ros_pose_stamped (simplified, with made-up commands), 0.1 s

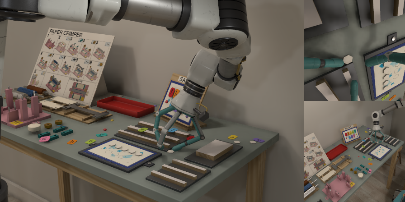R 524 -78 -6, -32 29 -90, -67 61 43, 46, tips 0 -29 168, 26 15 167, -26 14 167. Base. Camera -344 -830 510, 71 64 -29, 67 -74 0
pose: {position: {x: 0.5236, y: -0.0779, z: -0.0057}, orientation: {x: 0.396, y: -0.892, z: -0.199, w: 0.088}}
gripper: {position: 0.0461}
thumb: {thumb_x: 0.0000, thumb_y: -0.0294, thumb_z: 0.1675}
index: {index_x: 0.0255, index_y: 0.0148, index_z: 0.1673}
middle: {middle_x: -0.0257, middle_y: 0.0145, middle_z: 0.1673}
base: {forward: 0.0000, left: 0.0000, turn_left: 0.000}

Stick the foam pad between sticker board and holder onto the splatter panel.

pose: {position: {x: 0.5103, y: -0.0788, z: -0.0049}, orientation: {x: 0.396, y: -0.892, z: -0.200, w: 0.089}}
gripper: {position: 0.0462}
thumb: {thumb_x: 0.0000, thumb_y: -0.0294, thumb_z: 0.1673}
index: {index_x: 0.0258, index_y: 0.0150, index_z: 0.1673}
middle: {middle_x: -0.0257, middle_y: 0.0144, middle_z: 0.1672}
